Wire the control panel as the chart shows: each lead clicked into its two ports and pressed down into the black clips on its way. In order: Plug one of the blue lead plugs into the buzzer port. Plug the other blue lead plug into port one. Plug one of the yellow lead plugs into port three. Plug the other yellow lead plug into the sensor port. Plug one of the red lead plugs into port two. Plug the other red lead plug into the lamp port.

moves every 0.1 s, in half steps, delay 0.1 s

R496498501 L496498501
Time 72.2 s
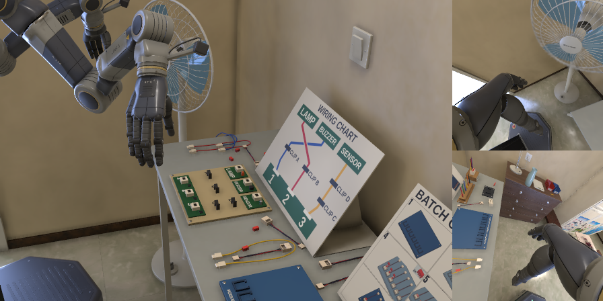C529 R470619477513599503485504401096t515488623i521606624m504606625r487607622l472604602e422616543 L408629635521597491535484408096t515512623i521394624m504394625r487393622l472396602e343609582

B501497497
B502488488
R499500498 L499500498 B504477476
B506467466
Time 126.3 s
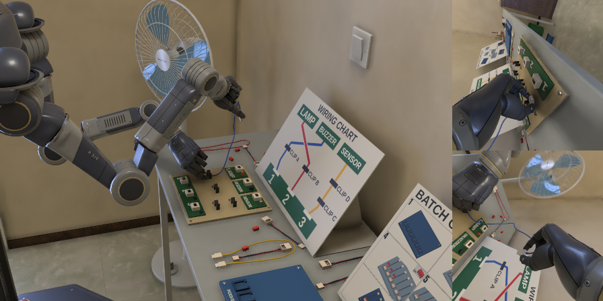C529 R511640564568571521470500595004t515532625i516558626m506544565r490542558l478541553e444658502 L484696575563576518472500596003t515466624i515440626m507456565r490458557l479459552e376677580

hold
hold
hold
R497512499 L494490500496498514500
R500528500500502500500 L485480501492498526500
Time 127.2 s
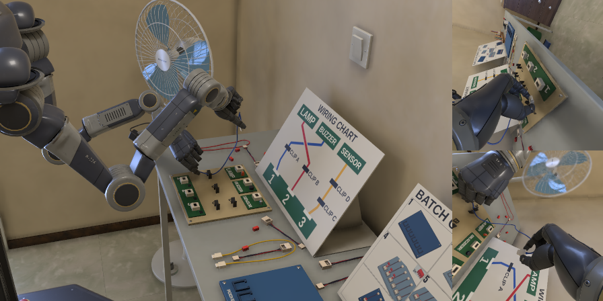C529 R511651564565573520471500596004t515532625i516558626m506544565r490542558l478541553e439662500 L476691575553583516471500596003t515466624i515440626m507456565r490458557l479459552e374677581

R504556499498500507500 L432494492502500493500t501492497i501509497
R504546499498500507500 L432498492501500496500t501493498i501507498
R502538499498500507500 L433502492501500496500i501508498
R502534499498500507500 L433504492i501507498
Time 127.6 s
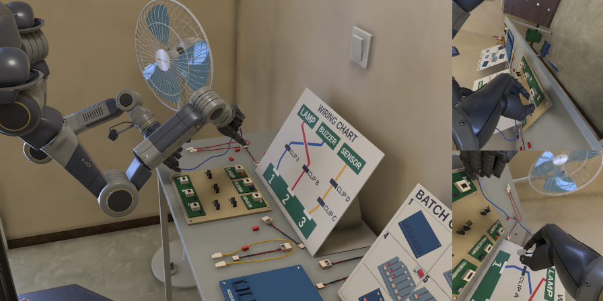C529 R512663564561577519471500596004t515532625i516558626m506544565r490542558l478541553e437664499 L462690574557580517471500596003t515466624i516440626m507456565r490458557l479459552e357679589

R499532498498500507500 L432506492501500497500
R499530498498500505500 L436506493e427484551
R502526499498500505500 L444506492501500497500e440480547
R502522499 L456504494
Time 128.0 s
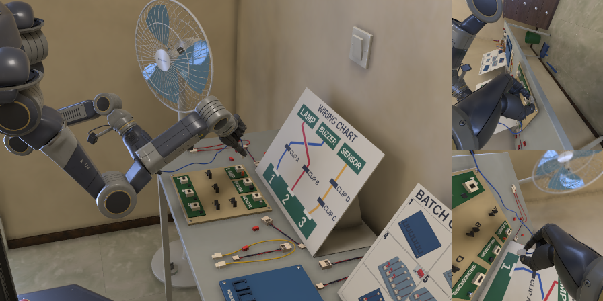C529 R513670563557580517471500596004t515532625i516558626m506544565r490542558l478541553e436665499 L448691572558579518470500596003t515466624i516440626m507456565r490458557l479459552e341675599

R500512500501500502500 L473502497
hold
hold
hold
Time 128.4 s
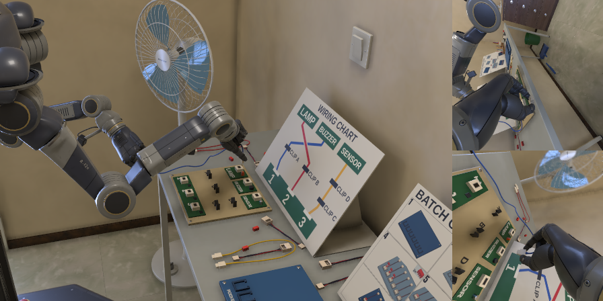C529 R513673563556581517471500596004t515532625i516558626m506544565r490542558l478541553e436665499 L443691571559579518470500596003t515466624i516440626m507456565r490458557l479459552e337674602

hold
L498500501
hold
L499500503
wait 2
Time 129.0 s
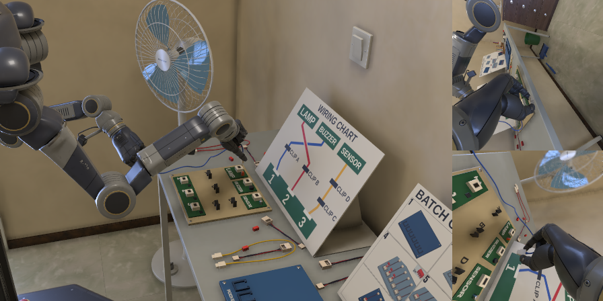C529 R513673563556581517471500596004t515532625i516558626m506544565r490542558l478541553e436665499 L443691572559579518470500596003t515466624i516440626m507456565r490458557l479459552e337674601

hold
R495484510499500498500 L509494501501500497500
R493468522500500494500 L522490503502500495500
R490454531503500490500 L543486502502502493500
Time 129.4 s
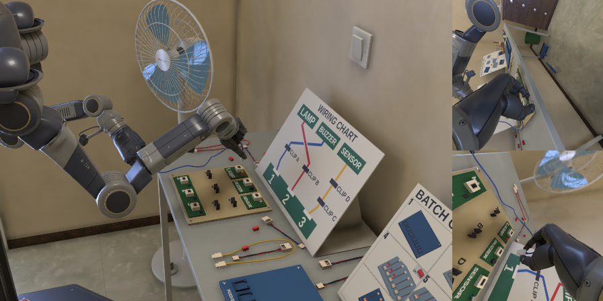C529 R512669566558580517471500596004t515532625i516558626m506544565r490542558l478541553e437664500 L446690572560578519470500596003t515466624i516440626m507456565r490458557l479459552e339675600

R487446536504500488500 L559484500500502494500
R486444539502500489500 L569484497501500496500
R486446539502500489500 L570488494502498495500
R487446536503500490500 L571490498
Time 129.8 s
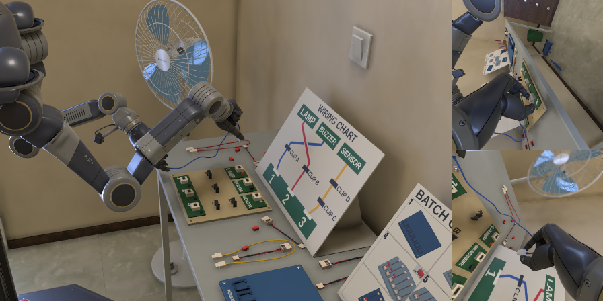C529 R510658574564574519471501596004t515532625i516558626m506544565r490542558l478541553e439662504 L461687572563575519471500596003t515466624i516440626m507456565r490458557l479459552e354679591

R487446536504500492500 L572494500501500497500t500492498
R489450534504500492500 L572498504t500493498
R490454531 L568502508t500492498
R492462526501500496500 L560504508499502498500t501491497i501509497m500500499
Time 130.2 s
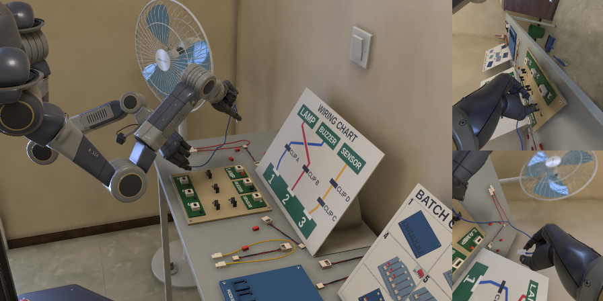C529 R508647582568571521471500596004t515532625i516558626m506544565r490542558l478541553e442658508 L477687573564575520471500596003t515466624i515440626m507456565r490458557l479459552e370678582

R493472522 L549506506t502489497i502511497r500499499
R493478515501500497500 L531512504t501491497i501509497m500499498l500500499
R495482510 L513516502t501493498i501507498m500500499
R495490504 Lm500500501l500500501
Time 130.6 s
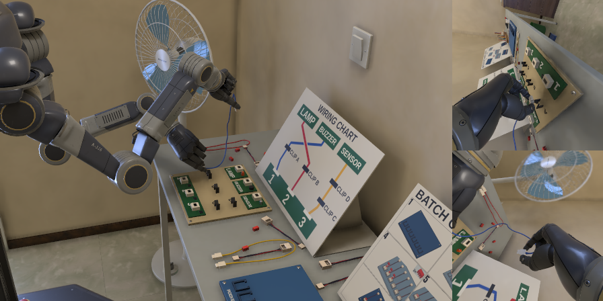C529 R508642585569569521471500596004t515532625i516558626m506544565r490542558l478541553e444655510 L485690574564574519472500596003t515466624i515440626m507455563r490457557l478459551e377677580

R496496501 L498502501r500501501
hold
hold
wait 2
L499506498501500502500
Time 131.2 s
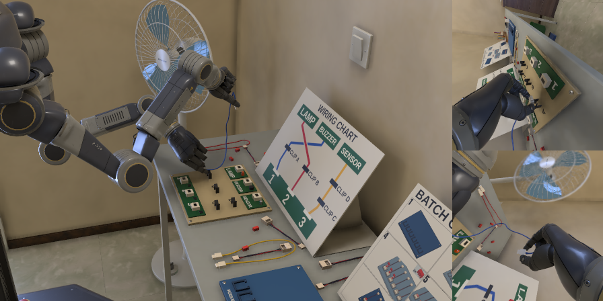C529 R507641586569569521471500596004t515532625i516558626m506544565r490542558l478541553e444655511 L485690574565574519472500596003t515466624i515440626m507455565r490458558l478459553e376677580

L500514500501500504500
L500516500
L498516501
L498516501
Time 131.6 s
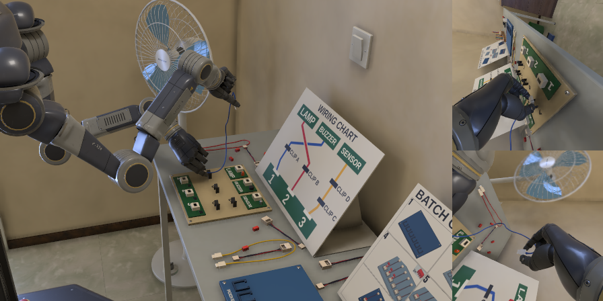C529 R507641586569569521471500596004t515532625i516558626m506544565r490542558l478541553e444655511 L485694574563575519472499596003t515466624i515440626m507455565r490458558l478459553e376677580

L498514501
L495506504
Rt501509497i501493498 L492500507
hold
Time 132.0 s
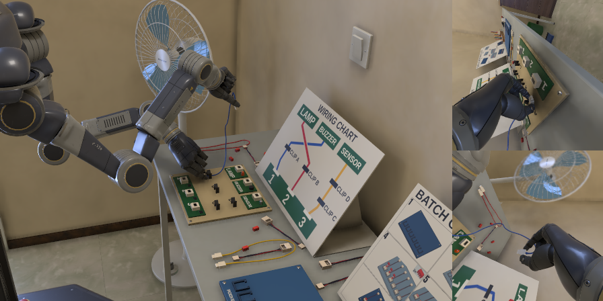C529 R507641586569569521471500596004t515532625i516558626m506544565r490542558l478541553e444655511 L484696575563575519472499596003t515466624i515440626m507455565r490458558l478459553e375677580

hold
hold
hold
hold
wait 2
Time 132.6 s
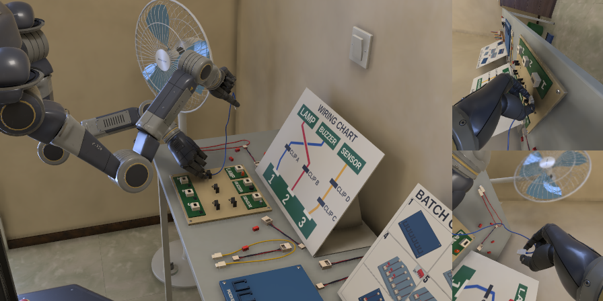C529 R507641586569569521471500596003t516533624i516558626m506544565r490542558l478541553e444655511 L484696575563575519472499596003t515466624i515440626m507455565r490458558l478459553e375677580

R497516497499500503500 L493494498498500507500
R494532496499498504500 L485490501495498510500
R493542492499498504500 L474488505497498503500
R492542490499500504500 L462488507501500496500
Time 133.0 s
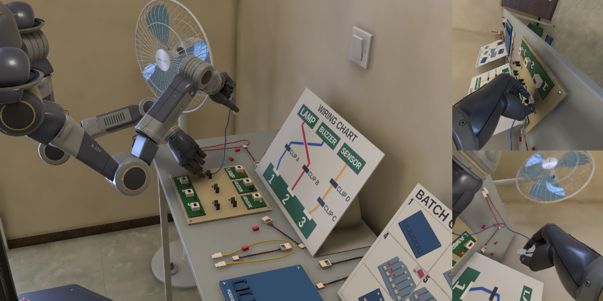C529 R507648585567571521470500595003t516533624i516558626m506544565r490542558l478541553e442658509 L481695576560578518471500596003t515466624i515440626m507455565r490458558l478459553e375677581

R493540492 L454488508502500493500
R495536491499500503500 L450490507504500492500
R498534488498500505500 L451494507502500493500
R501532485 L451496507501500496500
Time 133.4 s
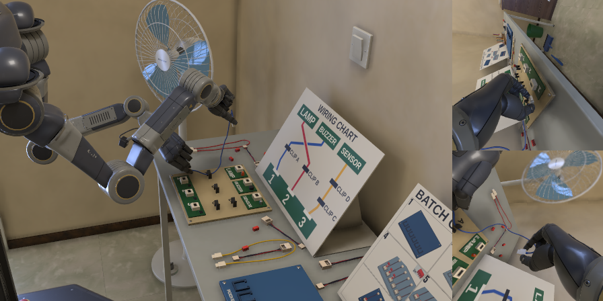C529 R506656583565573520470500595003t516533624i516558626m506544565r490542558l478541553e438661507 L471692577564574519471500596003t515466624i515440626m507455565r490458558l478459553e362679586

R505530483499500504500 L451496505
R505528479498500505500t500508498i501492497 L450496503
R507526476498500505500 L449498501
R508526476498500507500 L449498499501500502500
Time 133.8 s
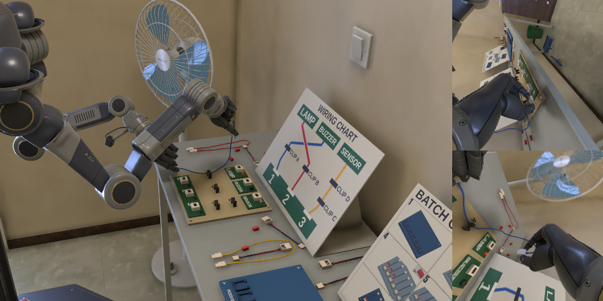C529 R507663578562576519470500595003t515533624i516558626m506544565r490542558l478541553e437663504 L460692578565574519471500596003t515466624i515440626m507455565r490458558l478459553e351678592

R508524476498500507500 L451498498499500504500e457490530
R510522473498500505500 L451498498498500507500
R510520473499500504500 L453498498498500507500
R512520473499500504500 L453498498498500507500
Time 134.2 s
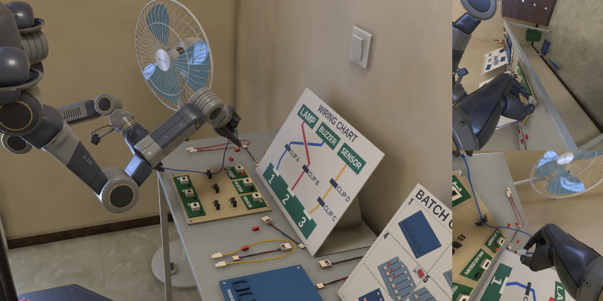C529 R510668573559579518470500595003t515533624i516558626m506544565r490542558l478541553e436664502 L450692578562576519471500596003t515466624i515440626m507455565r490458558l478459553e341676598

R512518473498500505500 L454496497498500507500
R509516478498500505500 L458496496498500505500
R504508486 L475498496
L491500499499500503500
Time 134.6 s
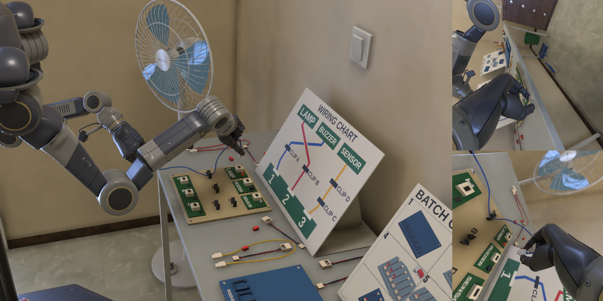C529 R512672568556581517470500595003t515533624i516558626m506544565r490542558l478541553e437664501 L442691577559579518471500596003t515466624i515440626m507455565r490458558l478459553e334673601

R499498498
hold
hold
R498498501
L507506502500500506500t501495499i501505499m500500501r500500501
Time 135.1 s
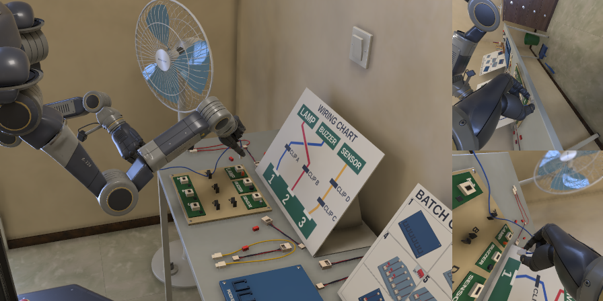C529 R512672568556581517470500595003t515533624i516558626m506544565r490542558l478541553e437664501 L442691577558579517471500596003t515466624i515440626m507455565r490458558l478459553e335673601

L524518507496500518500t501496499m500501502l501501501
L533524510491500529500m500501503r500501502
L528524507490498531500l500501502
L518524504492498532500t500496499
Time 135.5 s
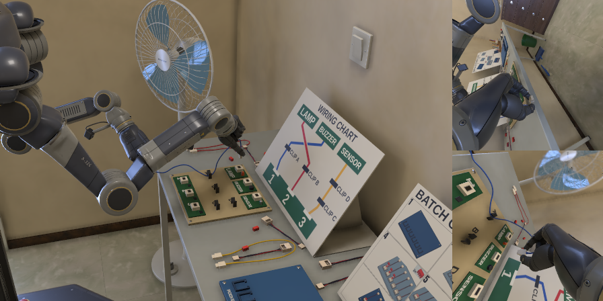C529 R512672568556581517470500595003t515533624i516558626m506544565r490542558l478541553e437664501 L446696579545588514471500596003t515466624i516440626m507456567r490459559l479460554e350678592

L510524503492500532500t500497499i500504499m500500501r500500501l500500501
L505524502490500533500m500500502r500500502l501500501
L505524502490500533500t500498499
L505524502492500531500m499500502l501501502
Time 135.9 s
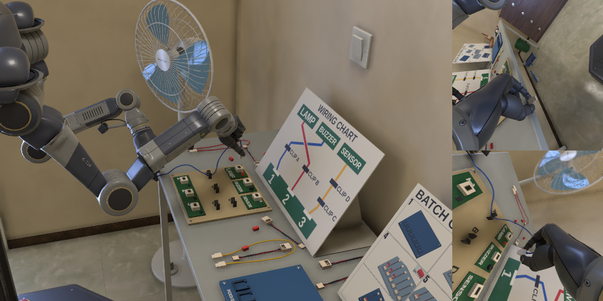C529 R512672568556581517470500595003t515533624i516558626m506544565r490542558l478541553e437664501 L448702579522597507471500596003t515466624i515440626m507457569r490459561l479460555e366679584

L504524501492500526500i500503499r500500501
L504518501494500519500m500500502r500500501
Lt500498500r500500501l500500501
hold
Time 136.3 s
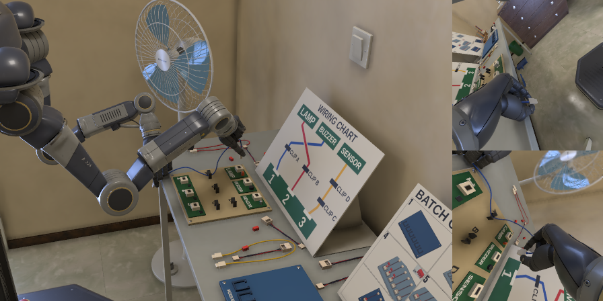C529 R512672568556581517470500595003t515533624i516558626m506544565r490542558l478541553e437664501 L448706579505600502471500596003t515467624i515440626m506457571r490459562l479461557e374677581

Lr500500501
hold
hold
hold
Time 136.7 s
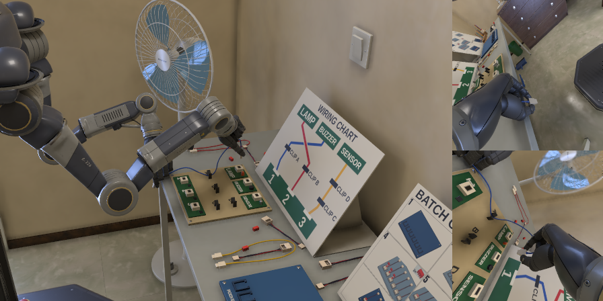C529 R512672568556581517470500595003t515533624i516558626m506544565r490542558l478541553e437664501 L448706579505600502471500596004t515467625i515440626m507457571r490459563l479461557e374678581

hold
hold
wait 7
L497496499499500498500
L493482498501500491500t501494498i501507498
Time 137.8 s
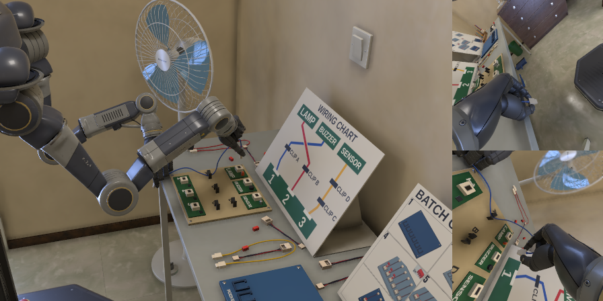C529 R512672568556581517470500595003t515533624i516558626m506544565r490542558l478541553e437664501 L448706579505600502471500596004t515467625i515440626m507457571r490459563l479461557e373678581

L490466497505500483500t501493498i501508498m500500498r500500498l500499498
L489450498508500476500m500500497r500500497
L490440497508498469500l500500498
L498438494508500468500m500500497r500500497l500499498
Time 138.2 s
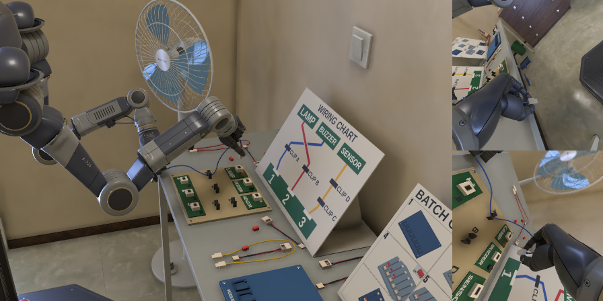C529 R512672568556581517470500595003t515533624i516558626m506544565r490542558l478541553e437664501 L447697579520598506471500596003t515467624i516441626m507456569r490459561l478460556e366679584

L509444490508500469500t501492498i502508497m500500497l500499498
L528458482508500476500i501507497r500499498
L543470472506500481500t501493498m500499498l501500499
L552478467505500483500i501507498
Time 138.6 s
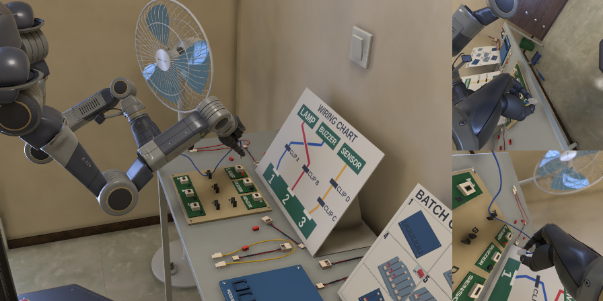C529 R512672568556581517470500595003t515533624i516558626m506544565r490542558l478541553e437664501 L452687576539591512471500596003t515467624i516441625m507456566r490458559l478459554e365679584

L554484466505500485500
L552486467504500486500t501492498i501508498
L547488471504500486500r499500499l500500499e526494478
L537504478502500489500t501491498i501510497m500500499r499499499
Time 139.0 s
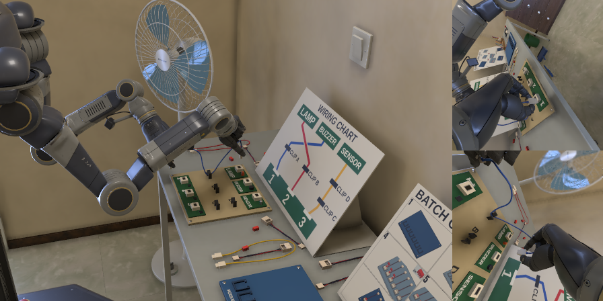C529 R512672568556581517470500595003t515533624i516558626m506544565r490542558l478541553e437664501 L465683569549586515470500596003t515467624i516441626m507455565r490458558l479459553e372678580

L527520486502500493500t501492498i502508498
L515526495i501508498
L506524498t501493498i501507498
L500516500
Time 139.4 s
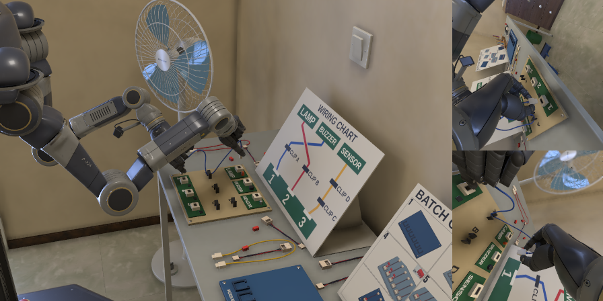C529 R512672568556581517470500595003t515533624i516558626m506544565r490542558l478541553e437664501 L470687567552584516470500595003t515467624i516441626m507455564r490457558l478459552e371678580

Lm500500501
Rt502508498i501492498
hold
hold
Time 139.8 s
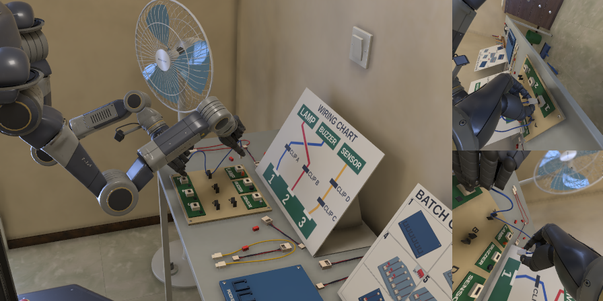C529 R512672568556581517470500595004t515533624i516558626m506544565r490542558l478541553e437664501 L470689567552584516470500596003t515467624i516441626m507455565r490457558l478459552e371678580

L496502501499500492500
L496504501498500484500
L496504501500500481500
L496502501500500483500
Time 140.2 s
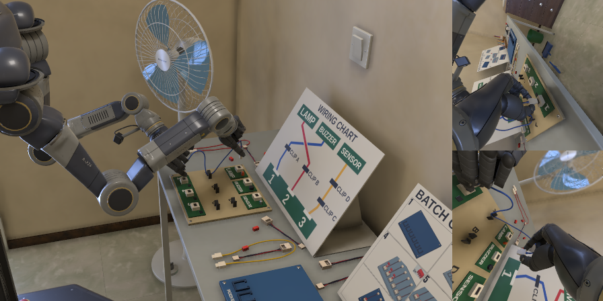C529 R512672568556581517470500595004t516533625i516558626m506544565r490542558l478541553e437664501 L470689567559580516470503595003t515467624i516441626m507455565r490457558l478459552e365679583

L498502501499500490500
hold
hold
hold
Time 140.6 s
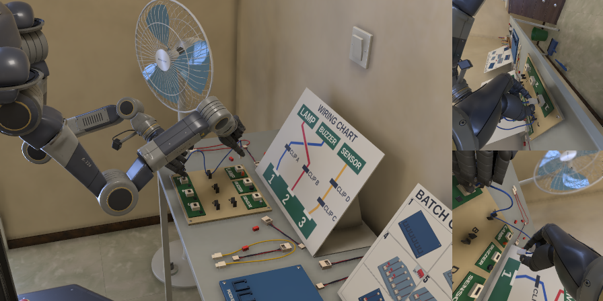C529 R512672568556581517470500595004t516533625i516558626m506544565r490542558l478541553e437664501 L471689567563576515471505595003t515467624i516441626m507455565r490457558l478459552e363679585

hold
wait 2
L497500499500498500500
L497502499
hold
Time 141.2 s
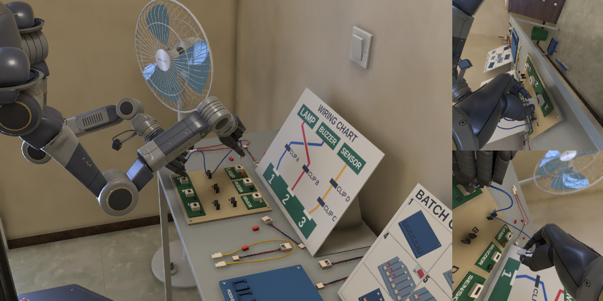C529 R512672568556581517470500595004t516533625i516558626m506544565r490542558l478541553e437664501 L470690567563576516470505595003t515467624i516441626m507455565r490457558l478459552e362679585

L498502501
L498504501
hold
hold
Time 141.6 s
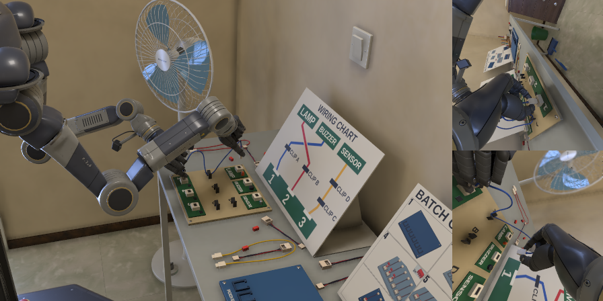C529 R512672568556581517470500595004t516533625i516558626m506544565r490542558l478541553e437664501 L470690567563576516470505595003t515467624i516441626m507455565r490457558l478459552e362679586

Rt500508498
hold
hold
L499502498497498499500t501492498i501508497
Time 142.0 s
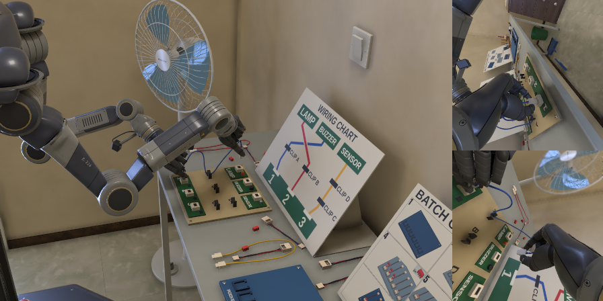C529 R512672568556581517470500595004t515533625i516558626m506544565r490542558l478541553e437664501 L470690567563576516470505595003t515467624i516441626m507455565r490457558l478459552e362679586

L498504501495494498500t501490497i501509497m500500499
L498506501492490496500t501492498i501508498
L498506501490488497500t502491497i501509497r500500499
L496506499490486497500t503490497i502511496m500500499l500499499
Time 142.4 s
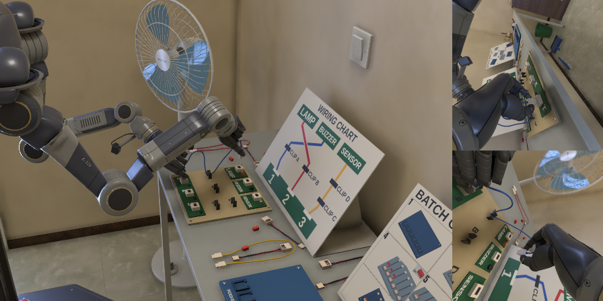C529 R512672568556581517470500595004t515533625i516558626m506544565r490542558l478541553e437664501 L471691567564575516464511593003t513466624i516441626m507455564r490457558l478459552e359679588

L496508501492490496500t504489497i502513496
L498506501500502500500t504487496i502514495m500500499r500499499
L500506500508512504500t505486496i503515495
L499506498513516506500
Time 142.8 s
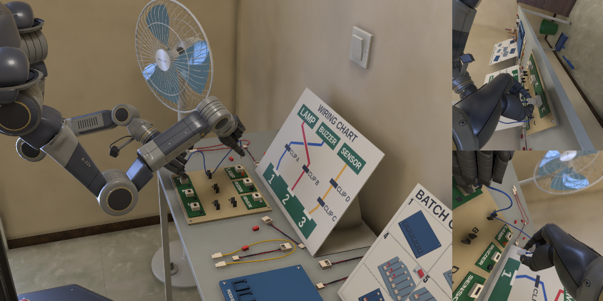C529 R512672568556581517470500595004t515533625i516558626m506544565r490542558l478541553e437664501 L471691567564575516464512593002t513465624i516441626m507455564r490457556l478458551e359679588

L499506498513516506500m500500499
L498506501503504501500i502516494
L497506503493490498500
L496504501494490500500
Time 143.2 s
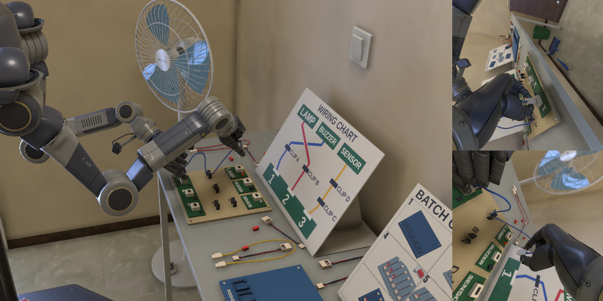C529 R512672568556581517470500595004t515533625i516558626m506544565r490542558l478541553e437664501 L471691567564575516466509594002t513465624i516441626m507455563r490457556l478458551e360679587

hold
Lt506486496i503515495r500500499
hold
hold
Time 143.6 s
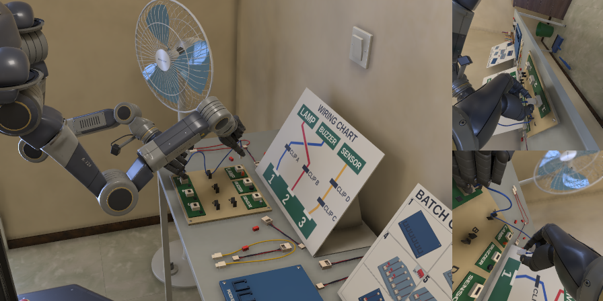C529 R512672568556581517470500595004t515533625i516558626m506544565r490542558l478541553e437664501 L471691567564575516465510593002t514465624i517441626m507455563r490457556l478458551e359679587

L496508501493494498500
L496508501489488498500
L496510501489488498500
L496510501490492497500
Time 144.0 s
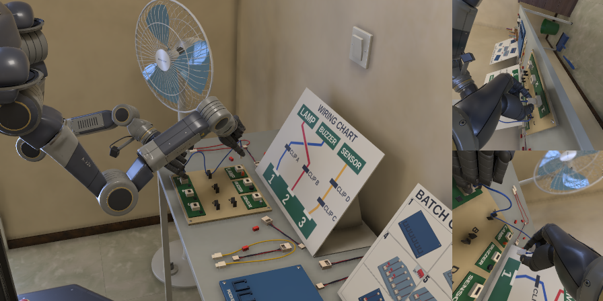C529 R512672568556581517470500595004t515533625i516558626m506544565r490542558l478541553e437664501 L471691567565575515459517590002t513465624i517440626m507455563r490457556l478458551e356679590

L497510499500502500500
L497510499510514505500t508487496
L499508498515520507500
L499508498515518505500
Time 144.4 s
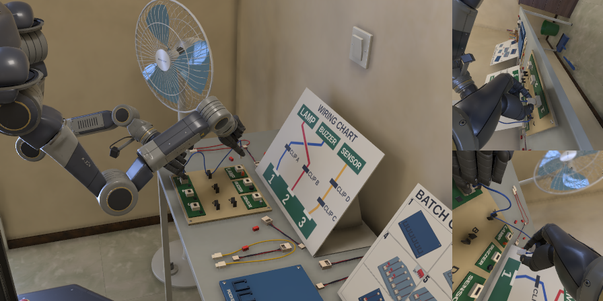C529 R512672568556581517470500595004t515533625i516558626m506544565r490542558l478541553e437664501 L471692567565575514465512593002t514465624i517440626m507455563r490457556l478458551e359679588

L498508501503504503500
L496508501492490501500
L496508499491490499500
hold
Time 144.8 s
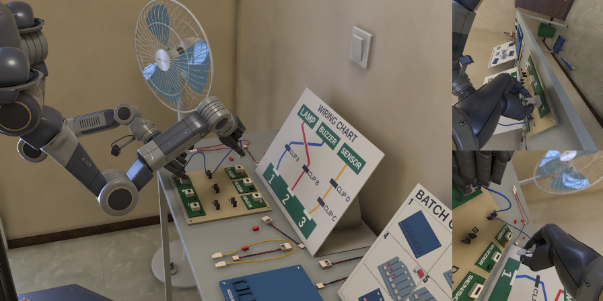C529 R512672568556581517470500595004t515533625i516558626m506544565r490542558l478541553e437664501 L470692567565575514464514592002t514465624i517440626m507455563r490457556l478458551e358679588

hold
hold
L498508501494492500500t508487496
L496508501489486498500
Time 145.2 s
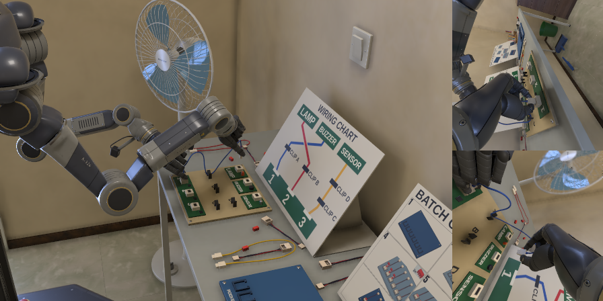C529 R512672568556581517470500595004t515533625i516558626m506544565r490542558l478541553e437664501 L471692567565575514461516591002t514465624i517440626m507455563r490457556l478458551e357679589

L496510499496498499500
L497510499506512504500
L499510498510518505500
L497512497510516505500
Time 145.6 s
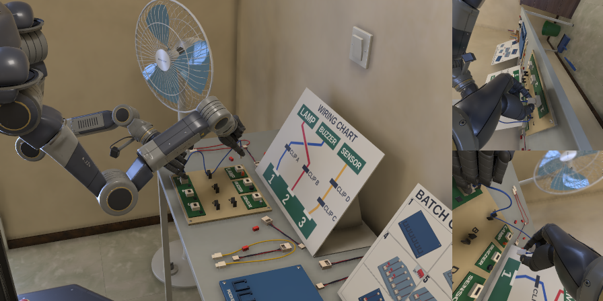C529 R512672568556581517470500595004t515533625i516558626m506544565r490542558l478541553e437664501 L471692567565575512465515593002t515465624i517440626m507455563r490457556l478458551e358679588

L497512499501502502500
L496512501489490500500
L496510501484484497500
L496508499486484496500
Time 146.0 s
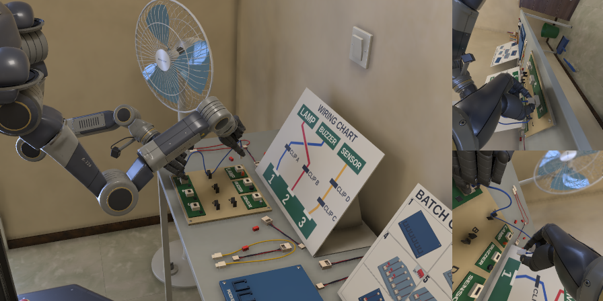C529 R512672568556581517470500595004t515533625i516558626m506544565r490542558l478541553e437664501 L470692568566575512461520590002t515465624i517440626m507455563r490457556l478458551e356679590

L496508499497496499500
L497508499508510504500
L497508499
hold
